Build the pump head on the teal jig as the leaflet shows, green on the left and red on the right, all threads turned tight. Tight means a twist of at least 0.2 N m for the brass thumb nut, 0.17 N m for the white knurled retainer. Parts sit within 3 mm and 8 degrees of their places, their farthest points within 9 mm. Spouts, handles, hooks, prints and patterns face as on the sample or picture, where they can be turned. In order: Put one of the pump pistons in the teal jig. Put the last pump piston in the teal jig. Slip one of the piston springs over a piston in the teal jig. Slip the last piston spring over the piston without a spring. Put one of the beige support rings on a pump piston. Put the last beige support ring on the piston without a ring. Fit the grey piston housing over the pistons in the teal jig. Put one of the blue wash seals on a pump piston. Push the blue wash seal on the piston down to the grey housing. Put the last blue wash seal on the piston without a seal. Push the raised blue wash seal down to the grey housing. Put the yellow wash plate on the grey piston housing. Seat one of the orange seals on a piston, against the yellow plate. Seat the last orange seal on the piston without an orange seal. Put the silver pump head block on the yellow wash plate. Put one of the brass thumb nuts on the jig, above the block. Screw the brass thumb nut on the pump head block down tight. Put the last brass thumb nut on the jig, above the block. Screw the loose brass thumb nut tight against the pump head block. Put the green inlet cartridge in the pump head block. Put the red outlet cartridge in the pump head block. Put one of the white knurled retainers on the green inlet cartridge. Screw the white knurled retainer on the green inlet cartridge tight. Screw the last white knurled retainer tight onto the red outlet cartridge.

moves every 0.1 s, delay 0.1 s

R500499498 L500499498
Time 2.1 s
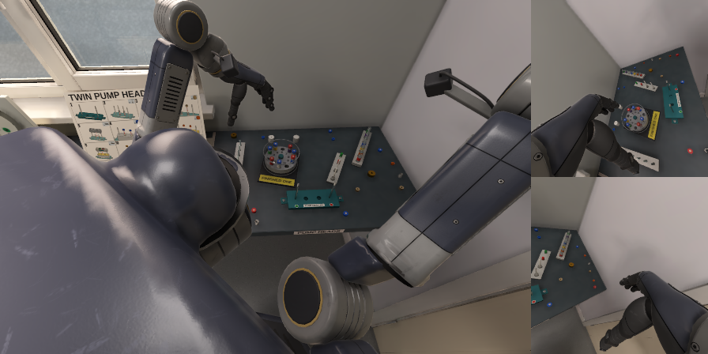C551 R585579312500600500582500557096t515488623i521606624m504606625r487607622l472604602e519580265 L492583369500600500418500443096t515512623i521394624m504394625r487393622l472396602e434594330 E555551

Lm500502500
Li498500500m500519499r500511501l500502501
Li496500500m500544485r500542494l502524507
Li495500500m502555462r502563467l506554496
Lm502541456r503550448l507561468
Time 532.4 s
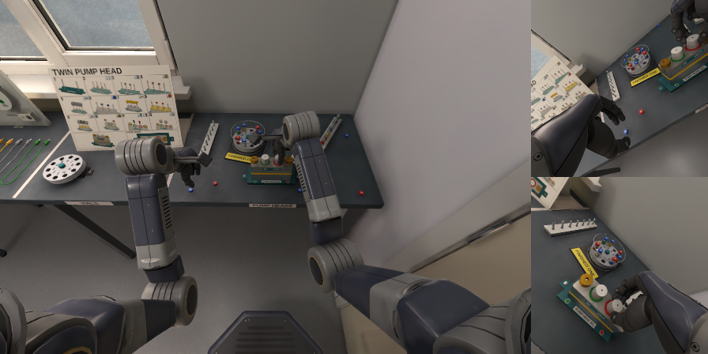C552 R512633374500600499493501600017t514530624i525563626m506563625r490540564l479539557e537621285 L448626349500600500500500400029t515475624i524431625m506431626r490460566l478461560e452630270 E500552

R500499500500556499500r500500497
R500499500501552499500i498492498r500500497l500500498
R500498499501533499500
Rt504513496r500501497l500501498
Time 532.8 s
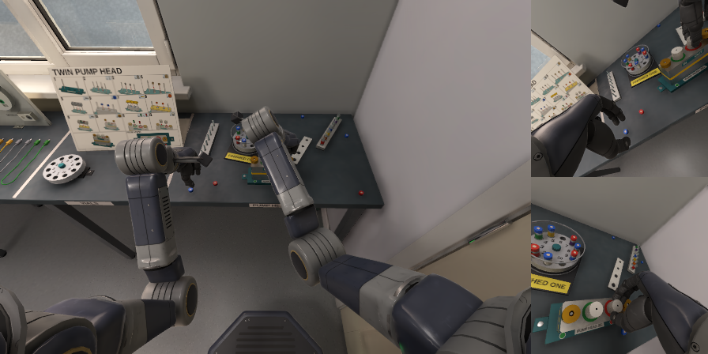C552 R512633375500600500564500577017t513530625i524563626m506563625r491540560l479539554e527615288 L448626349500600500500500400029t515475624i524431625m506431626r490460566l478461560e452630270 E500552

hold
hold
Rt505513496r499501498l500501499
hold
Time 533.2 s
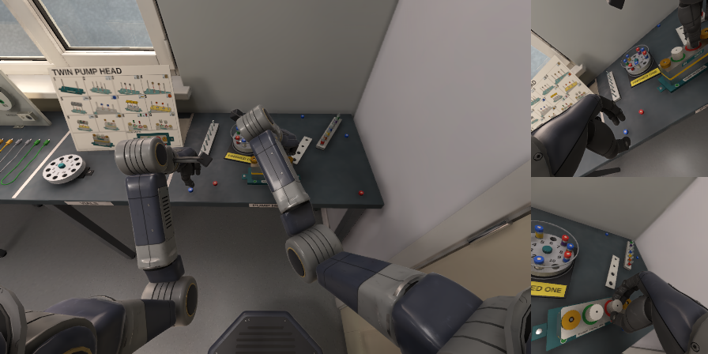C552 R512633374500600500567500574017t514530624i524563626m506563625r490541557l479540552e525613289 L448626349500600500500500400029t515475624i524431625m506431626r490460566l478461560e452630270 E500552

hold
Rr500502499l500501499
hold
hold
Rt502507499i499496499m500497499
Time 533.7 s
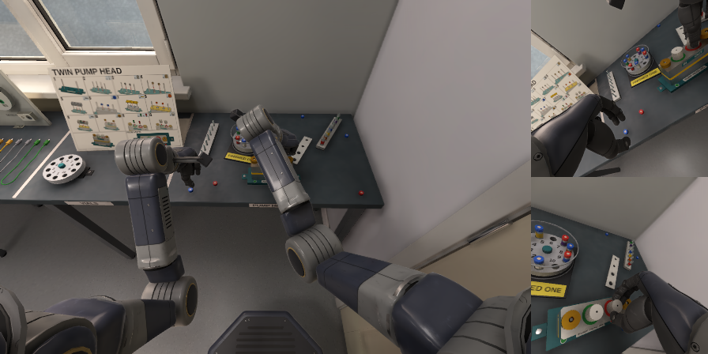C552 R512633374500600500567500574018t514530624i524563626m506562625r490543556l478542551e525613289 L448626349500600500500500400029t515475624i524431625m506431626r490460566l478461560e452630270 E500552

R500498500500496500500t499500500i500499500m500499500r500499500
R500498500500477500500t500499500i500502500m500502500
R500499499500457501500t500498500i500503500m500503500
R501499498500447500500t501498500i500504500m500503500
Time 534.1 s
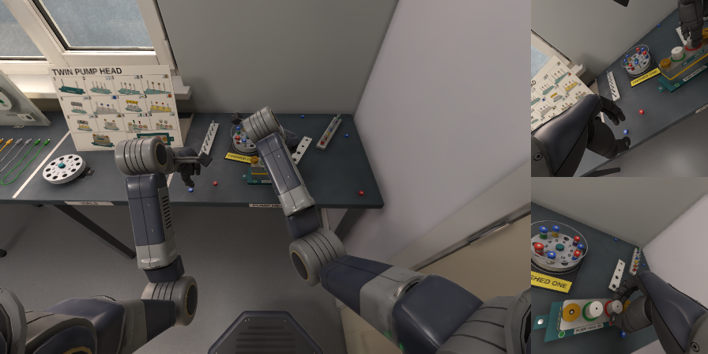C552 R512633375500600500539500592022t514528625i524564626m506565625r490542556l478542551e530617286 L448626349500600500500500400029t515475624i524431625m506431626r490460566l478461560e452630270 E500552

R502499498500446500500m500502500
R501500499500445500500i500503500r500499502l500499501
R501500500500445501500i500501500r500499504l500499503
R501500499500445501500t500500499l501497504e513490518
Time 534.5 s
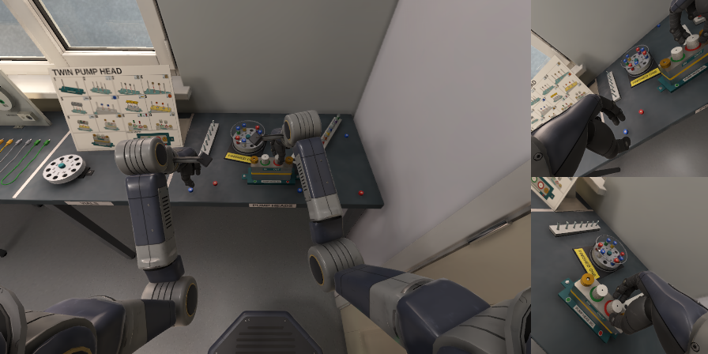C552 R512633375501600500459501591026t515526625i524568626m506567625r490541558l478541552e539620287 L448626349500600500500500400029t515475624i524431625m506431626r490460566l478461560e452630270 E500552

R501499499500449501500t500506500i499493500m500496500r500499508l501498508
R500499499500468501500i499492499m500495500
R500499499500493500500i500492499m500495500
R500500498500521500500t500499499i500497499m500495500
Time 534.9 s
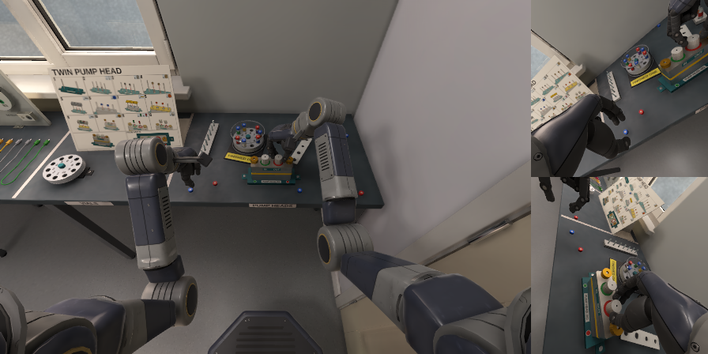C552 R512632375500600500422500562020t515529625i524563626m506563626r490540565l479539559e542616293 L448626349500600500500500400029t515475624i524431625m506431626r490460566l478461560e452630270 E500552

R500500498500543500500t501507498i499496499m500498499
R500500498500553500500t502512497i499494498m500497498r500501498l500501498
R501500499500555500500t503515496i499493498m499494497r500500497l501500497
R501500499500555500500m499493497l501500497
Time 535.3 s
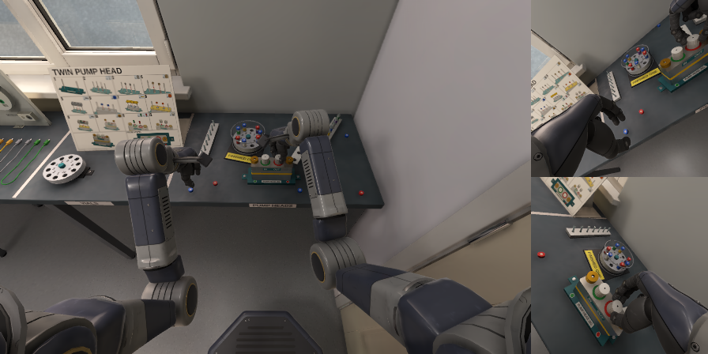C552 R512632375500600500483500599018t512530624i525562626m506564626r490541564l479539558e536620285 L448626349500600500500500400029t515475624i524431625m506431626r490460566l478461560e452630270 E500552

R501500500500555500500t505513497r500500497l501500497
R501499500500556499500t506512497i498493498r500500497
R502499500500552499500t506509498i498495499m500494498r500500498
R503499499500532499500t503503499i499499499m500497499r500500501l500500501
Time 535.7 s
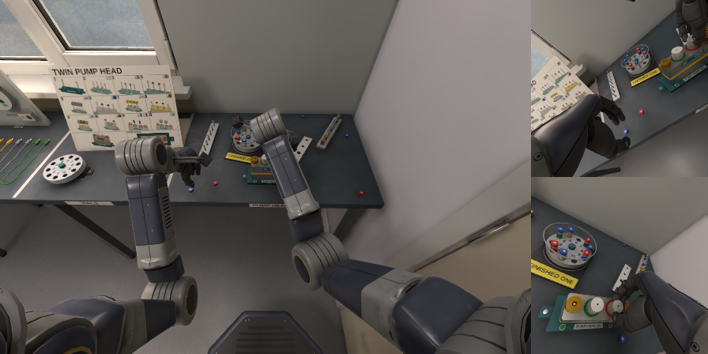C552 R511633375500600500559500581017t510531624i525560625m506565626r491540561l479539555e526614288 L448626349500600500500500400029t515475624i524431625m506431626r490460566l478461560e452630270 E500552

R503499498500508500500t501499500i500503500m500499500r500500502
R502499498500480500500t501498500i500503500m500502500
R502500498500457500500t501497500i500504500m500503500
R501500499500447500500m500503500
